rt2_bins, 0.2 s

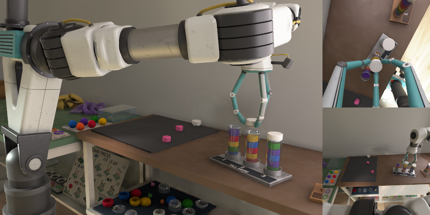R 523 -388 145, 0 1 -100, -100 6 0, 36, tips 0 -25 199, 20 12 200, -22 12 199. Base. Camera -293 -916 388, 64 73 -21, 75 -66 0

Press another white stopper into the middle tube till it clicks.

0 128 127 128 127 127 128 224 128 128 128 128 128 128 128 128 128 128 128 128
